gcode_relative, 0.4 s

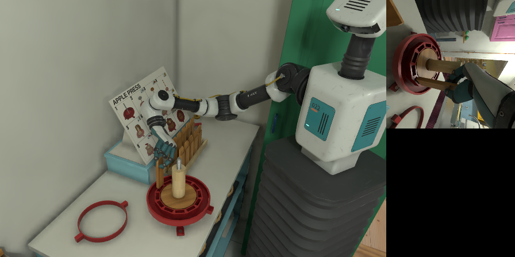R 467 -322 1028, 55 45 -70, -64 77 0, 7, tips 15 35 124, 24 57 125, 6 57 125, -10 40 63, -20 36 57. Base. Camera 740 462 1727, -39 -74 -55, -90 44 3

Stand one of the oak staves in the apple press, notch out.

G91 G1 X-0.1 Y1.2 Z-3.2 A0.2 B0.1 C1.2 S0.0
